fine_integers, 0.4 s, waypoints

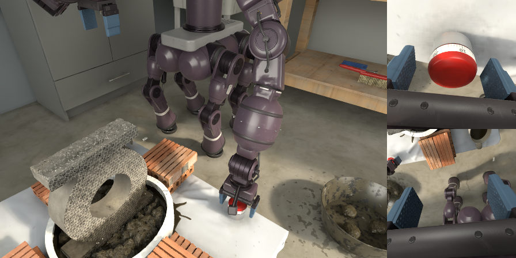R 621 103 568, 0 0 -100, 0 -100 0, 94. L 505 518 50, -1 0 -100, 14 -99 0, 94. Camera 1028 761 748, -63 -52 -58, -64 77 0
62119,10313,56804,31396,-35,-62,9400,50459,51810,4958,-31340,-2162,189,9400

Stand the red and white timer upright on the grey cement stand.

62118,10314,56798,31396,-31,-62,9400,50439,51591,4952,-31341,-2150,186,5400
